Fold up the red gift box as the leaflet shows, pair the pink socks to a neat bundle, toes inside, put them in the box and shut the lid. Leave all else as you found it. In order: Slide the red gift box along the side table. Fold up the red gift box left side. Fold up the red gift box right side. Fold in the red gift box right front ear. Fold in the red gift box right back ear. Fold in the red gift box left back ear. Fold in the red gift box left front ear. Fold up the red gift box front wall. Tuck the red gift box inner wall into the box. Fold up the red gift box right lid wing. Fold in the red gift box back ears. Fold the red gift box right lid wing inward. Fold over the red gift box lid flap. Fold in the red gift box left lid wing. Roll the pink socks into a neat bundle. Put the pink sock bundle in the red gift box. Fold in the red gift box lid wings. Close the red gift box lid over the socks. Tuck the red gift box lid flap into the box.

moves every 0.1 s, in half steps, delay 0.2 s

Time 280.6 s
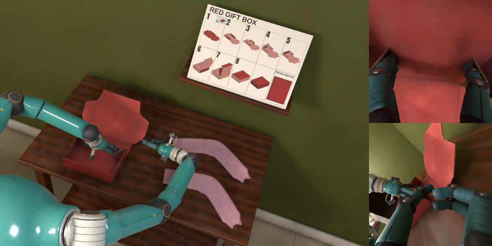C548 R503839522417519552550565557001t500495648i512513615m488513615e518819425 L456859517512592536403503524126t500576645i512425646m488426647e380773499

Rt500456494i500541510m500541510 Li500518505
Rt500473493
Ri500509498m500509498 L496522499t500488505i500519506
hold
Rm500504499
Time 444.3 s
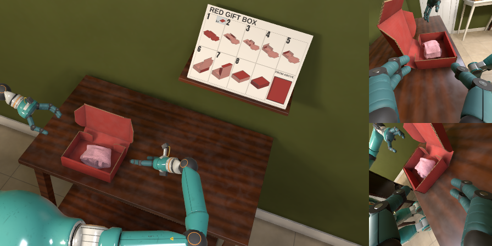C548 R500830488424550542565558548080t500450646i512548647m488548647e548804389 L403829526588537470465508407081t500550645i512451646m488452646e302814488

R502506521490506520500 L504506507465488506500e511524505
R500506521489506522500 L504508507465488506500e513530506
R500506521489506522500e496538520 L505508510465488506500e515528507
R500508521488508519500e494544519 L505508510465488506500
R501506519488508519500e493548517 L506508508465490506500e513520504
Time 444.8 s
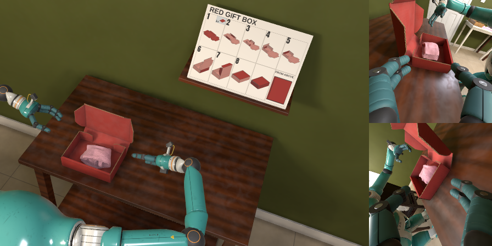C548 R501832494418540541556573539080t500450646i512548647m488548647e548811394 L404831528589533468475478406081t500550645i512451646m488452646e304818489

R499506516488506519500e491546516 L506508508465490506500e513522504
R499506516486502519500 L507508511463488505500e511520503
R499506516483500516500 L507506511465488506500e513522504
R499504516481498513500 L508508509465488506500
R499504516479498513500e489518536 L506508508465488506500
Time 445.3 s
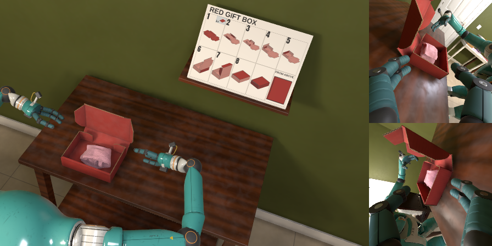C548 R501833498414530540543586527080t500450646i512548647m488548647e545823400 L406832530590527467486446417081t500550645i512451646m488452646e307824490

R499504516479498513500e485524535 L506508508465488506500e510518503
R497504516479498513500e485520535 L507508511465488506500e512522502
R497504516479498513500e488510534 L507508511463490505500e512518502
R497506516479496513500 L508506509465492506500e515518505
R499504516479496513500 L508506509464494508500e519514508
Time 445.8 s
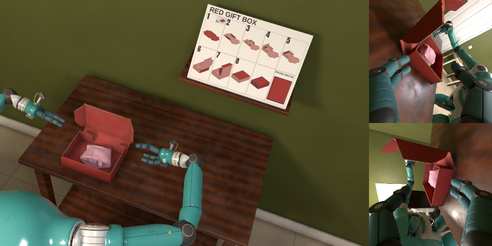C548 R500834503409526532530595509080t500450646i512548647m488548647e542828410 L408834533592521468499419442081t500550645i512451646m488452646e311829491

R499506516479498513500 L507506511464498510500
R498506514479498513500 L508506509464500510500
R498506514479498513500e482518532 L508506509464500510500e529514513
R498504514479498513500e480518532 L508506509462500509500
R498504514479498513500 L510506509464500508500
